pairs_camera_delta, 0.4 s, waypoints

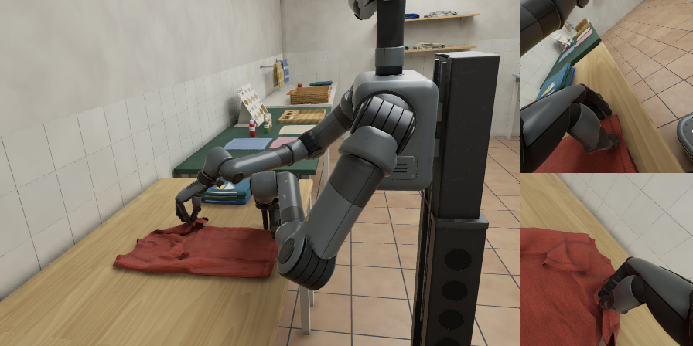R -226 154 1230, 0 95 32, -99 5 -14, 0, tips 14 38 124, 24 49 125, 6 53 125, -13 48 121. L 49 181 1207, 7 94 33, -8 33 -94, 37, tips 16 -19 124, 26 -72 125, 6 -72 125, -15 -73 121. Base. Camera 586, -7 -94 -33

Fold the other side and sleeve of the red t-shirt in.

R: position x=+0 y=+0 z=+0 thumb thumb_x=+8 thumb_y=+40 thumb_z=-20 index index_x=-2 index_y=-22 index_z=-11 middle middle_x=+0 middle_y=-12 middle_z=-6 ring ring_x=+0 ring_y=+0 ring_z=+0 | L: position x=+0 y=+2 z=+1 rotation rx=+0.2 ry=+0.0 rz=-0.1 grip=-17 thumb thumb_x=+1 thumb_y=-9 thumb_z=+0 index index_x=-1 index_y=+11 index_z=+0 middle middle_x=+0 middle_y=+8 middle_z=+0 ring ring_x=+0 ring_y=+7 ring_z=+0 | base forward=+0 left=+0 turn_left=+0.0
